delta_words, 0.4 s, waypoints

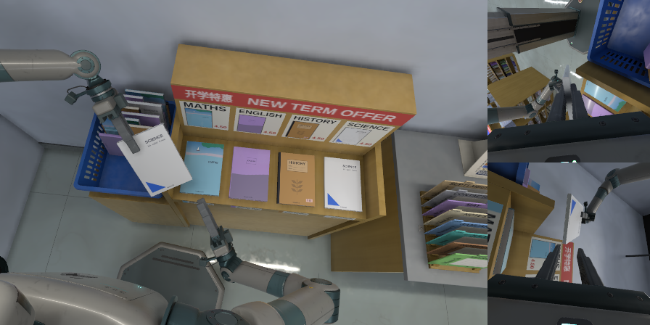R -53 997 207, -43 -45 78, 3 -88 -48, 40. L -253 865 351, 39 71 -59, -14 68 72, 12. Base. Camera 1248, 8 94 34, 100 -9 0

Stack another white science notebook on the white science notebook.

R left 20 up 12 away 3 tipaway 8 ccw 7 tipleft 3 L right 46 down 6 near 19 tipnear 9 ccw 5 tipright 4 close 11 B500500500
